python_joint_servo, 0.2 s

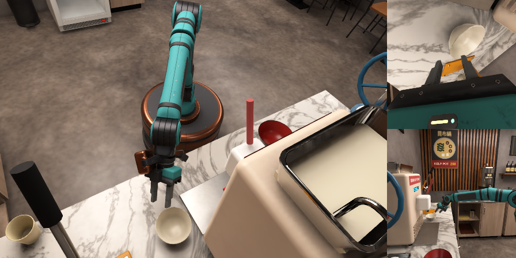R joints -9 13 90 4 37 28, 919 138 96, 63 13 -76, 24 90 36, 46. Camera 1220 239 871, -62 -7 -78, -24 97 10
arm.servo_j([-0.150, 0.226, 1.571, 0.063, 0.639, 0.491])
arm.gripper.move(0.046)

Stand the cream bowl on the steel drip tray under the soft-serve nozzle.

arm.servo_j([-0.151, 0.242, 1.569, 0.063, 0.624, 0.490])
